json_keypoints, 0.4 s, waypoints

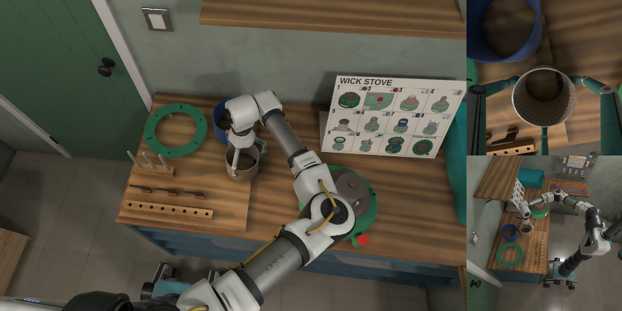R 569 -259 940, 0 0 -100, -67 -74 0, 119, tips 0 -66 200, 57 33 199, -57 33 200. Base. Camera 109 -331 1893, 44 10 -89, 14 -99 -4
{"arm": {"points": [568.5, -259.3, 1059.9, 615.2, -207.5, 940.1, 522.3, -310.5, 939.7], "thumb": [0.0, -65.6, 199.8], "index": [57.0, 32.7, 199.5], "middle": [-57.1, 33.3, 199.5]}, "base": [0.0, 0.0, 0.000]}

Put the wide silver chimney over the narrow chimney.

{"arm": {"points": [568.9, -259.6, 1067.3, 609.6, -214.4, 947.5, 528.6, -304.2, 947.1], "thumb": [0.0, -53.6, 199.2], "index": [40.4, 23.3, 199.3], "middle": [-40.8, 23.9, 199.5]}, "base": [0.0, -0.1, 0.000]}
